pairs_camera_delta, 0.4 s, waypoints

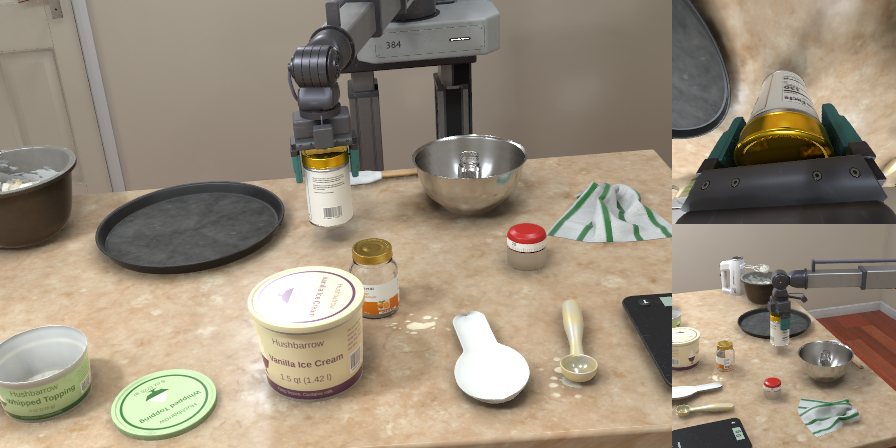R -16 -93 1506, 9 89 45, 99 -11 2, 85. Camera 715, -9 -89 -44

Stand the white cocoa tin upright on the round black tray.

position x=-141 y=-8 z=+45 rotation rx=-0.1 ry=-0.1 rz=+0.3 grip=-8
